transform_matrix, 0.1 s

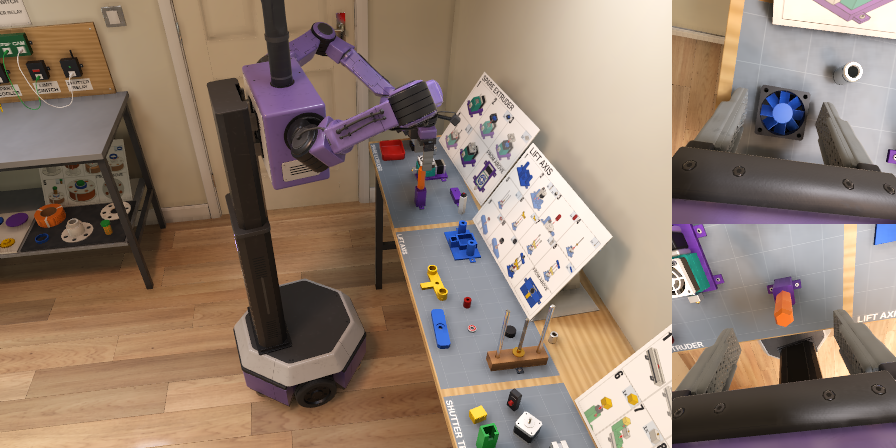R 440 -126 182, 0 0 -100, -20 -98 0, 94. L 573 198 30, 48 -10 -87, -20 -98 0, 70. Base. Camera -204 -1418 1119, 20 74 -64, 95 -30 -5
right matrix: 0.981 -0.195 0.000 0.440 -0.195 -0.981 0.002 -0.126 0.000 -0.003 -1.000 0.182; gripper: 0.094
left matrix: 0.856 -0.202 0.475 0.573 -0.177 -0.979 -0.097 0.198 0.485 -0.001 -0.874 0.030; gripper: 0.070
base: 0.000 0.000 0.000

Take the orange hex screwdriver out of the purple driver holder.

right matrix: 0.981 -0.195 0.001 0.439 -0.195 -0.981 0.003 -0.126 0.000 -0.003 -1.000 0.182
left matrix: 0.815 -0.255 0.520 0.553 -0.213 -0.967 -0.139 0.179 0.538 0.003 -0.843 0.063
